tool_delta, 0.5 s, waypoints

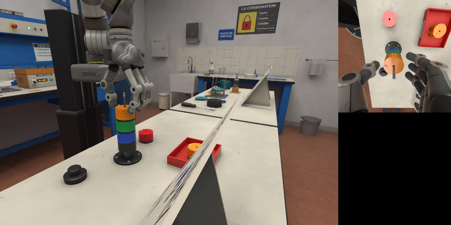R -129 134 533, 2 100 -3, 89 -3 -46, 77, tips 0 -53 176, 30 38 178, 0 48 178, -30 43 178. Base. Camera 1191, 0 29 96, 100 -1 0

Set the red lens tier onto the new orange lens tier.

R546492495501501483495t500503500i500509500m500498500r500504500 B500500500
